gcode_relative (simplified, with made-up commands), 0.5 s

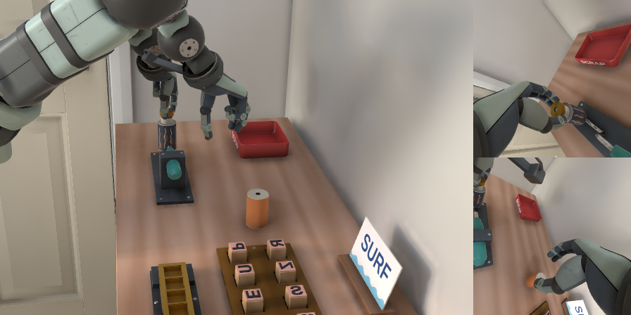R 456 -188 993, 0 0 -100, 98 18 0, 45, tips 13 10 104, 20 68 105, 5 68 105, -9 34 55. L 476 62 937, 0 0 -100, -61 -79 0, 25, tips 13 -21 104, 21 -59 106, 5 -60 105, -8 -35 47. Base. Camera -71 -1038 1415, 50 75 -43, 84 -54 3

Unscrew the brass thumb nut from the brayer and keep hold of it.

T1 G91 G1 X0.0 Y0.0 Z0.0 A0.0 B0.0 C0.0 S44.9
T2 G91 G1 X-0.4 Y0.1 Z0.0 A0.0 B-0.1 C0.3 S41.8
T2 M100 (thumb) -0.2 8.1 0.6
T2 M100 (index) -1.1 -10.7 -0.6
T2 M100 (middle) 0.1 -10.0 0.0
T2 M100 (ring) 0.0 0.7 5.0
